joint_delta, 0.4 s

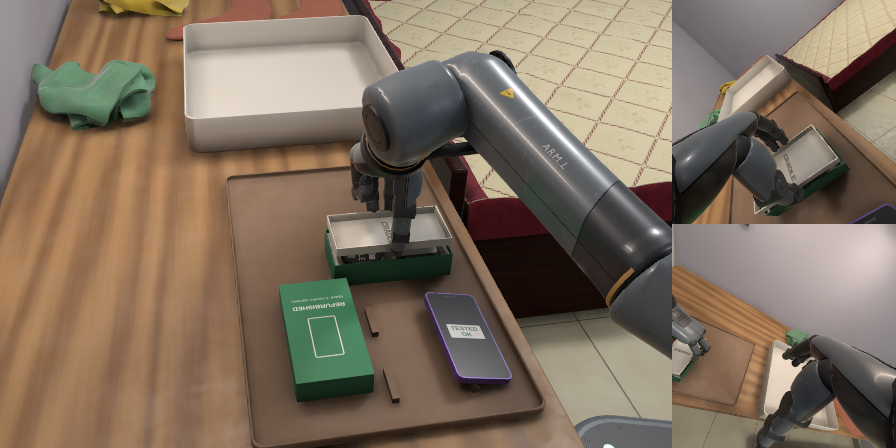R joints 76 69 -29 106 -104 103 -132, 503 -148 320, 0 0 -100, 100 0 0, 96, tips 17 -13 122, 29 106 123, 6 107 125, -18 107 121. L joints 50 54 -41 108 87 -69 -20, 567 85 65, 0 -1 -100, -29 96 -1, 60, tips 16 -7 124, 27 -84 125, 6 -84 124, -14 -43 56. Torso joints 533. Base. Camera 554 759 547, 9 -80 -59, -99 -12 1

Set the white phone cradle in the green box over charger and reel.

L499497497497498501499485t501488500i499507500m500504500r500500500 B500500500
